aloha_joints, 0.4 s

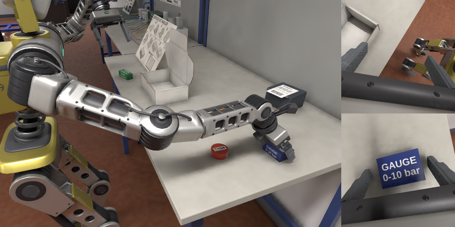R joints 66 32 -56 43 -121 54 5, 701 -351 28, 57 2 -82, 3 -100 0, 105. L joints 59 70 -18 134 -63 92 -3, 303 190 278, 20 -54 -82, -94 -35 0, 110. Torso joints 405. Base. Camera 161 -801 528, 30 80 -52, 93 -36 -1
[1.033, 1.214, -0.318, 2.336, -1.104, 1.611, -0.052, 1.00, 1.158, 0.556, -0.976, 0.753, -2.118, 0.944, 0.083, 0.95, 0.405, 0.000, 0.000, 0.000]

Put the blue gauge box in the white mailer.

[1.033, 1.214, -0.318, 2.336, -1.104, 1.612, -0.052, 1.00, 1.158, 0.556, -0.976, 0.754, -2.118, 0.944, 0.083, 0.58, 0.405, 0.000, 0.000, 0.000]
